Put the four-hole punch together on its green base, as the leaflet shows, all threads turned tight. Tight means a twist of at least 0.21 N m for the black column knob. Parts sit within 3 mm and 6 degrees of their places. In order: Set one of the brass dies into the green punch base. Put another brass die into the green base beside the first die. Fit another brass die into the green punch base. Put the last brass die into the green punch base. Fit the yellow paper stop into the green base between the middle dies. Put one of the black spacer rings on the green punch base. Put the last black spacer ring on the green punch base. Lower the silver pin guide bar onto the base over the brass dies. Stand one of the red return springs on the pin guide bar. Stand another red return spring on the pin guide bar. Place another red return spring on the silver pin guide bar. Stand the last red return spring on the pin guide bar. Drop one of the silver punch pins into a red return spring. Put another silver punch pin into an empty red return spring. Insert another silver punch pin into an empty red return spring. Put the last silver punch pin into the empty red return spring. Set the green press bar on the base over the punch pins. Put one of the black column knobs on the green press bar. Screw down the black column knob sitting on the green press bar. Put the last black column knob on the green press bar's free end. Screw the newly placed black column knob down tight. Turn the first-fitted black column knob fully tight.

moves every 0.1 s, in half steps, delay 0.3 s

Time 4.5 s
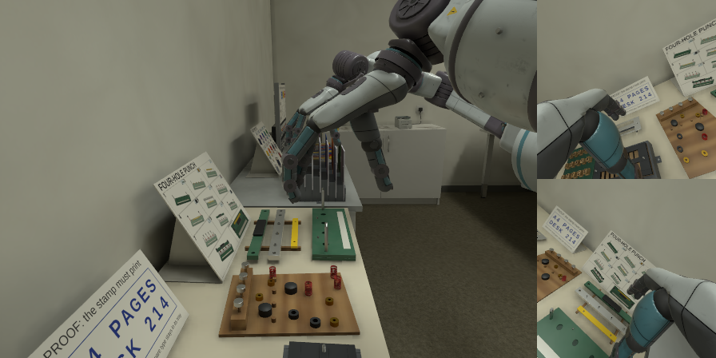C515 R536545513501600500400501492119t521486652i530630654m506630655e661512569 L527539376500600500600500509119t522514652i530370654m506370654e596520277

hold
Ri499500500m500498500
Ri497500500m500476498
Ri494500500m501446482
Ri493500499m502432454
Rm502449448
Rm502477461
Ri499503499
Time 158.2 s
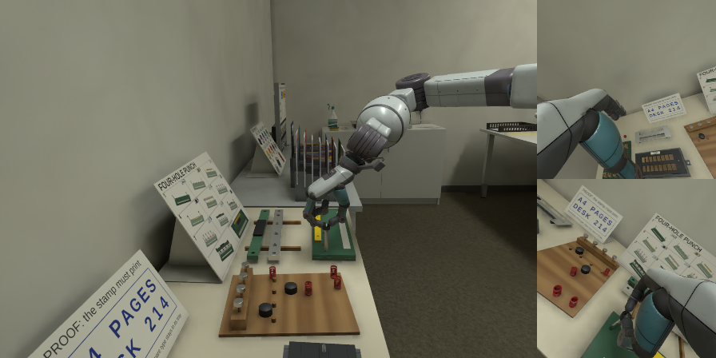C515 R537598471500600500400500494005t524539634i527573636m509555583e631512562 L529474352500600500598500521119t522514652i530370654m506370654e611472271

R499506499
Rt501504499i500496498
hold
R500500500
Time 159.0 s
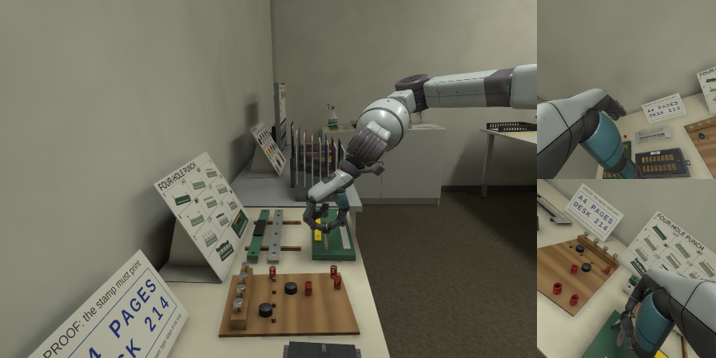C515 R537600471500600500400500494005t524538634i527573636m509555583e631513562 L529474352500600500598500521119t522514652i530370654m506370654e611472271

R499532499
R499532499
R500534500
R500534500
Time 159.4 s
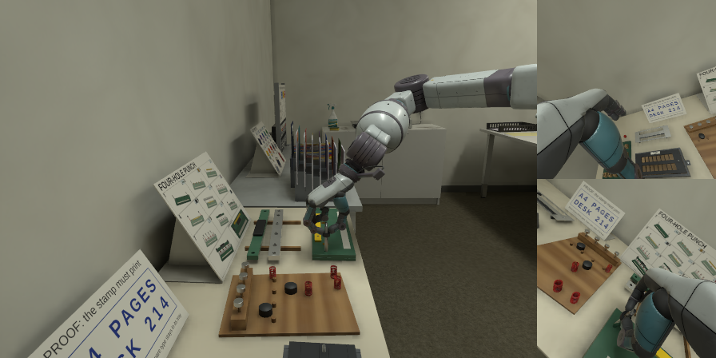C515 R537604471500600500400500493005t524538634i527573636m509555583e630514562 L529474352500600500598500521119t522514652i530370654m506370654e611472271

R500532500
R500528500
R500524500
R499516499
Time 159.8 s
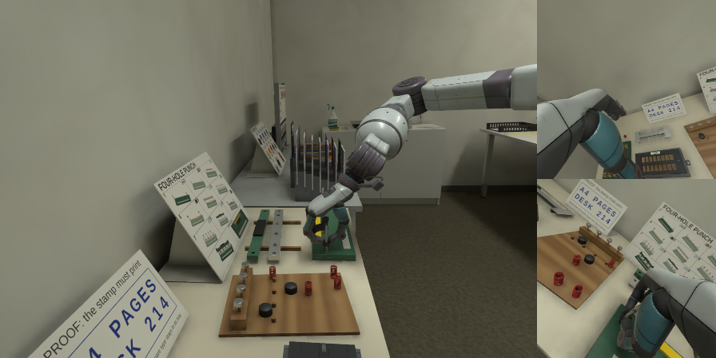C515 R537611471500600500400500493005t524538634i527572636m509555583e628516561 L529474352500600500598500521119t522514652i530370654m506370654e611472271

R500508500
hold
R500502500
hold
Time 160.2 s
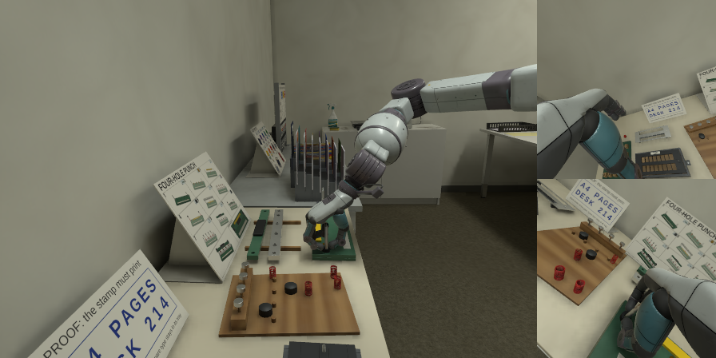C515 R537615471500600500400500493005t524538634i527572636m509555583e627518560 L529474352500600500598500521119t522514652i530370654m506370654e611472271

Rt501504499i500498499
Rt500501500i500499500
Rt500499500i500501500
hold
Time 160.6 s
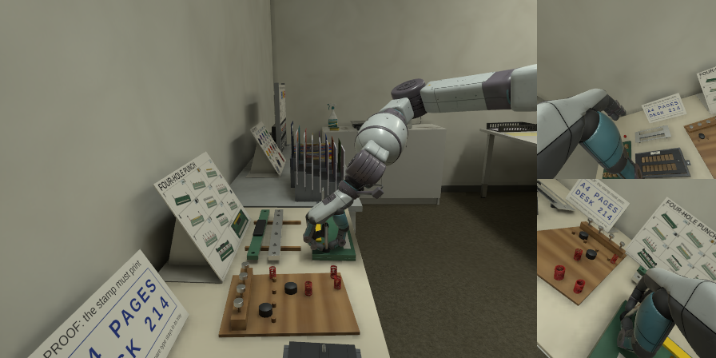C515 R537615471500600500400500493005t524538634i527573636m509555583e627518560 L529474352500600500598500521119t522514652i530370654m506370654e611472271

Rt500498500i500501500
Rt500498500i500502500
Rt500496500i499504500
Rt500499500i499505500m500499504
Rt500501499m500499507
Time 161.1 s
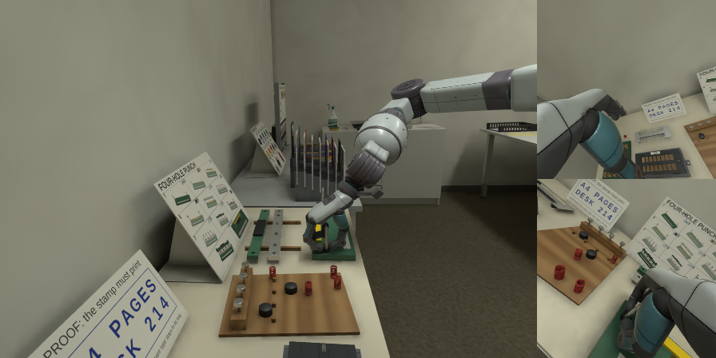C515 R537615471500600500400500493007t524537634i527574636m509555583e627518560 L529474351500600500598500521119t522514652i530370654m506370654e611472271

Rt500503499i500502499m500500507
Rm500500506
hold
Rt500501500
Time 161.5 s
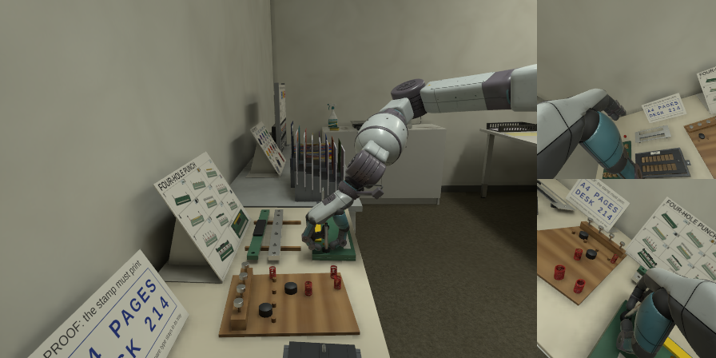C515 R537615471500600500400500494010t524535634i526578636m509554586e627518560 L529474352500600500598500521119t522514652i530370654m506370654e611472271

hold
hold
R500486500
R500472500
R500464500e504480504
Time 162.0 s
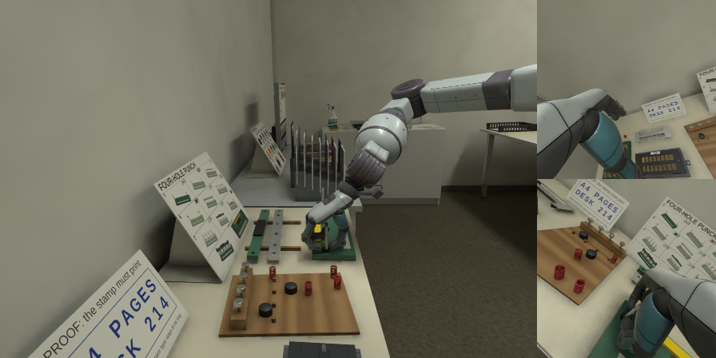C515 R537615471500600500400500494008t524538633i526579635m509554592e627518560 L529474352500600500598500521119t522514652i530370654m506370654e611472271

R500466500e503480503
R499476499m500500501e501488501
hold
hold
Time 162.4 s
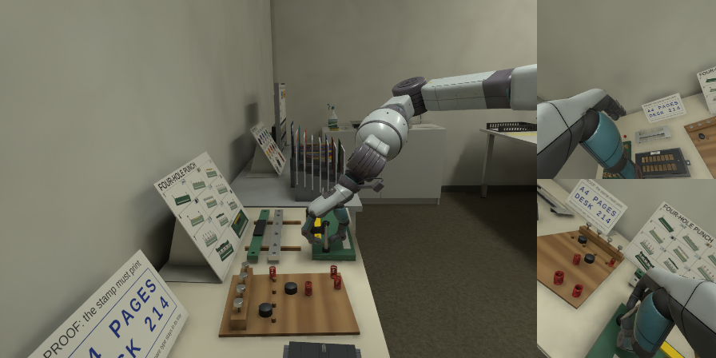C515 R538611471500600500400500494008t524538633i526579635m509554592e628516561 L529474352500600500598500521119t522514652i530370654m506370654e611472271

hold
Ri500500501
Rt500496505i498505507
Rt500485515i496520517
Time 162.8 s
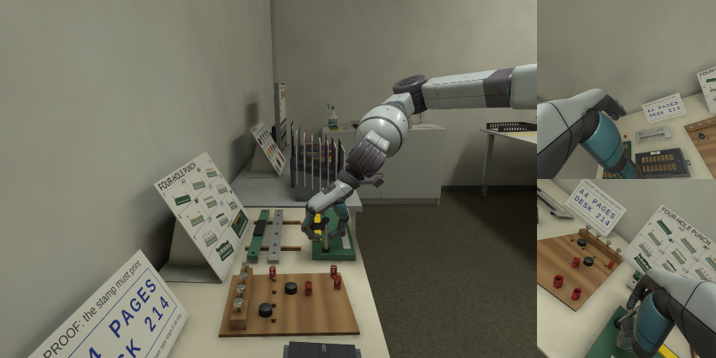C515 R537608471500600500400500494008t524538633i526579635m509554593e629514561 L529474352500600500598500521119t522514652i530370654m506370654e611472271

Rt499465520i495539518
Rt500457514i498540511
Rt500467505i500530500
Rt498481499
Rt498491498
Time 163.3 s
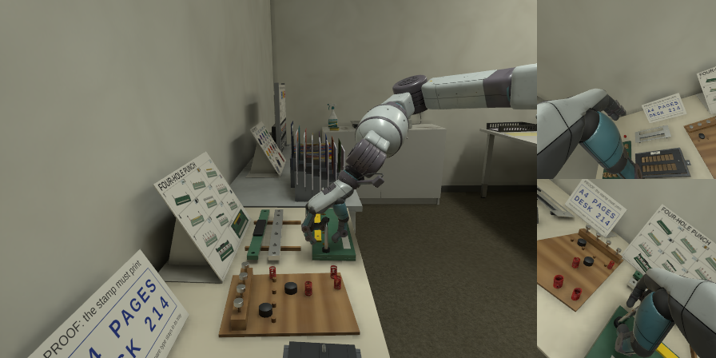C515 R537607471500600500400500494033t524523648i522600652m509554593e629514561 L529474352500600500598500521119t522514652i530370654m506370654e611472271

Ri500502500
hold
hold
hold
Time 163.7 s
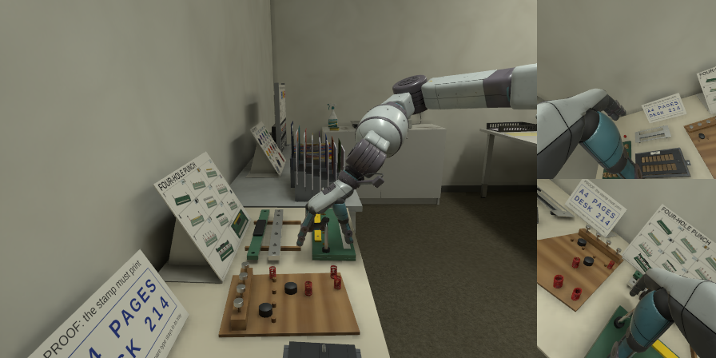C515 R537608471500600500400500494083t522488653i522629652m509554593e629514561 L529474352500600500598500521119t522514652i530370654m506370654e611472271

R499484504t500507501i500491502
R495468509500502500500t500510501i500488502
R483468520500504503500t499512501i499488501
R475478532t499511500i499491500
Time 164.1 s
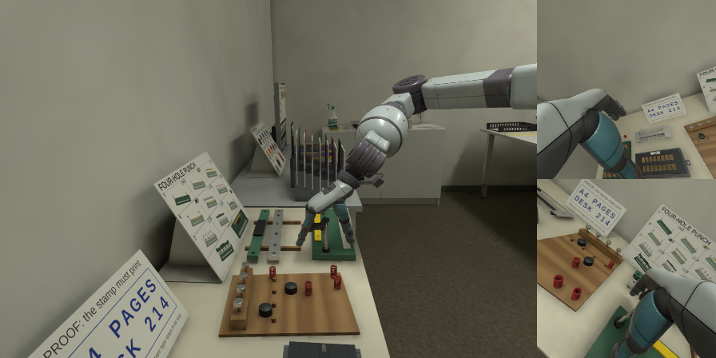C515 R537608471500600500400500494085t522486652i522630653m509554593e629514561 L529474352500600500598500521119t522514652i530370654m506370654e611472271

R471486539500504503500t500511500i500491500
R468490539499504504500t500511500i500490500
R468494539500504506500t500511500i500489500
R470494540500504506500t500512500i500489500
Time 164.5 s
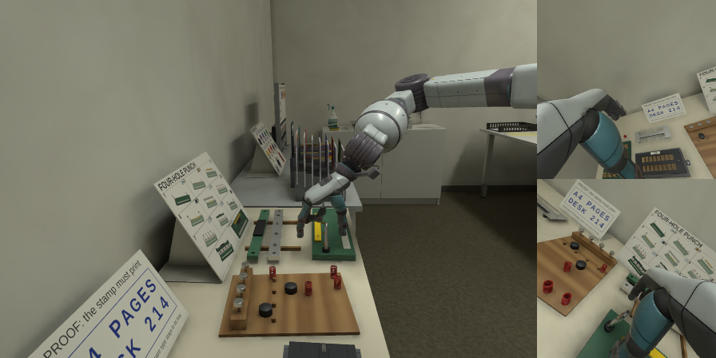C515 R534602475499600500400499495065t521499653i521616654m509554593e631513562 L529474351500600500598500521119t522514652i530370654m506370654e612472271

R470494540t500511500i500489500
R470494540500504503500t500511500i501489500
R468496539500504506500t500510500i501489500
R468498539500504506500t500509500i500495500e501492501
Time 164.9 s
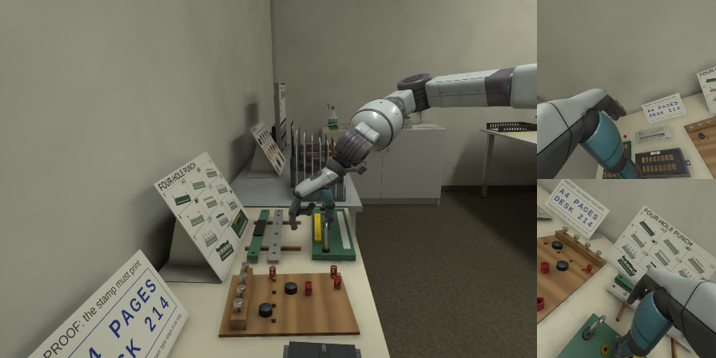C515 R528600483495600500400495498046t521512653i521603655m509554593e634513564 L529474352500600500598500521119t522514652i530370654m506370654e611472271

R470498540499504504500t500502500i500495500e500492500
R467496540500506506500t500502500
R470500540t500498500i500499500
R470502540502504504500t500503500i500496500m500500498
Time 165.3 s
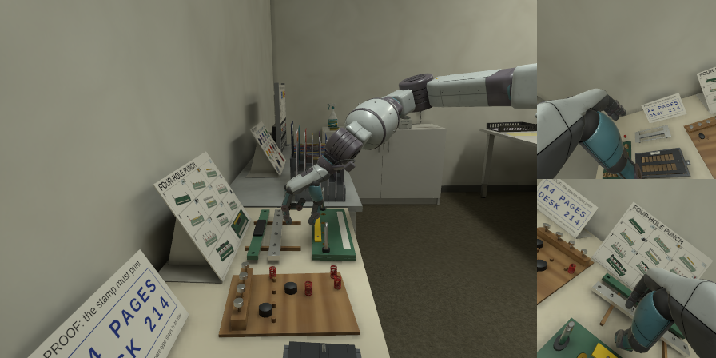C515 R521600492493600500400493501027t521525653i522590655m509554593e635512564 L529474352500600500598500521119t522514652i530370654m506370654e611472271

R468500539500504506500t500501500i500499500m500501500
R470502537500504506500t500501500
R470506540500504503500t500502500m500500501
R471510536500504503500
